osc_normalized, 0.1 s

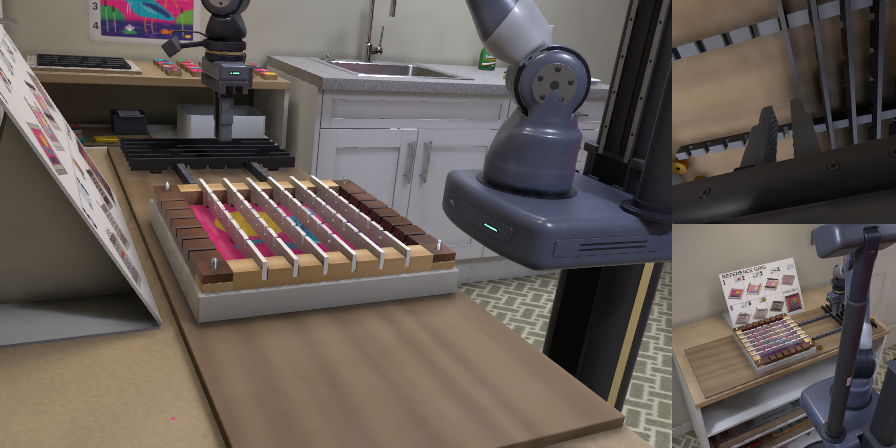R 526 -224 88, -1 0 -100, 11 -99 -1, 16. Base. Camera 740 858 329, -35 -87 -34, -94 34 9

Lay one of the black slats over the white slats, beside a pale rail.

[0.002, -0.023, -0.030, 0.003, 0.002, -0.012, 0.71, 0.000, 0.000, 0.000]
